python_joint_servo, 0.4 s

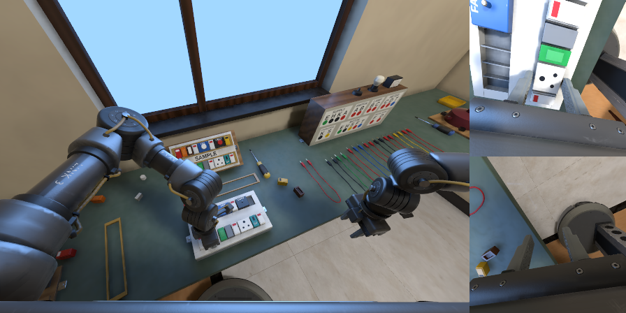R joints 95 63 -122 132 -68 -16 59, 342 -386 121, 0 0 -100, -99 -11 0, 50. L joints 83 6 -120 124 -66 -24 -44, 324 84 61, 1 -3 -100, -93 -37 0, 50. Torso joints 791. Base. Head 0 48. Camera 129 0 705, 67 0 -74, 0 -100 0
right.servo_j([1.660, 1.106, -2.122, 2.304, -1.184, -0.278, 1.023])
right.gripper.move(0.050)
left.servo_j([1.451, 0.100, -2.096, 2.159, -1.150, -0.416, -0.761])
left.gripper.move(0.050)
torso.move(0.791)
base.move(0.000, 0.000, 0.000)
head.move(0.001, 0.837)

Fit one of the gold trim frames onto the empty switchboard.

right.servo_j([1.660, 1.102, -2.122, 2.303, -1.184, -0.278, 1.026])
left.servo_j([1.495, 0.165, -2.079, 2.214, -1.164, -0.381, -0.675])
head.move(0.000, 0.837)
